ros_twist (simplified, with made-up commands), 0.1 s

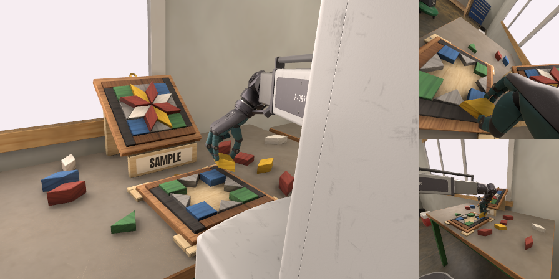R 608 -66 927, 0 0 -100, 16 99 0, 33, tips 15 20 122, 23 68 123, 6 68 123, -8 29 64, -17 31 56. Base. Camera -146 326 1281, 85 -39 -34, -40 -91 5

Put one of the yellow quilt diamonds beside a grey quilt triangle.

twist: {linear: {x: -0.072, y: 0.207, z: -0.005}, angular: {x: 0.00, y: 0.01, z: 0.73}}
gripper: {position: 0.018}
thumb: {thumb_x: 0.000, thumb_y: 0.000, thumb_z: 0.000}
index: {index_x: 0.000, index_y: 0.000, index_z: 0.000}
middle: {middle_x: 0.000, middle_y: 0.000, middle_z: 0.000}
ring: {ring_x: 0.000, ring_y: 0.000, ring_z: 0.000}
little: {little_x: 0.000, little_y: 0.000, little_z: 0.000}
cmd_vel: {linear: {x: 0.000, y: 0.000}, angular: {z: 0.00}}
